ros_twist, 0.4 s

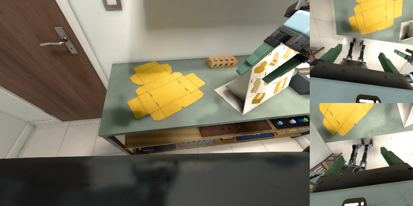R 404 -289 278, -8 33 -94, 8 -94 -34, 110. L 432 -1 461, 0 0 -100, 0 -100 0, 110. Base. Head -1 55. Camera 182 -2 468, 57 -1 -82, -2 -100 0

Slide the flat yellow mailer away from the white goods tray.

right_twist: {linear: {x: 0.028, y: 0.099, z: 0.011}, angular: {x: -0.40, y: -0.12, z: 0.23}}
right_gripper: {position: 0.110}
left_twist: {linear: {x: 0.000, y: 0.000, z: 0.000}, angular: {x: 0.00, y: 0.00, z: 0.00}}
left_gripper: {position: 0.110}
cmd_vel: {linear: {x: 0.000, y: 0.000}, angular: {z: 0.000}}
head: {pan: 0.00, tilt: 0.00}
